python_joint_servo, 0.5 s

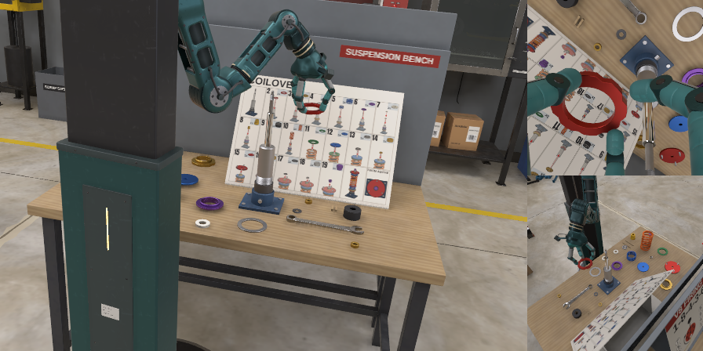R joints 39 14 124 -17 -94 -153, 387 -277 353, 16 -5 -99, -32 94 -10, 59, tips 0 -42 153, 20 12 148, -41 24 153. Torso joints 811. Base. Camera -982 -560 692, 89 26 -37, 31 -95 9
arm.servo_j([0.680, 0.243, 2.166, -0.297, -1.645, -2.674])
arm.gripper.move(0.059)
arm.move_thumb(0.000, -0.042, 0.153)
arm.move_index(0.020, 0.012, 0.148)
arm.move_middle(-0.041, 0.024, 0.153)
torso.move(0.811)
base.move(0.000, 0.000, 0.000)

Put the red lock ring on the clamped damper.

arm.servo_j([0.492, 0.255, 2.486, -0.270, -1.944, -2.748])
arm.gripper.move(0.044)
arm.move_thumb(0.000, -0.029, 0.149)
arm.move_middle(-0.022, 0.013, 0.148)
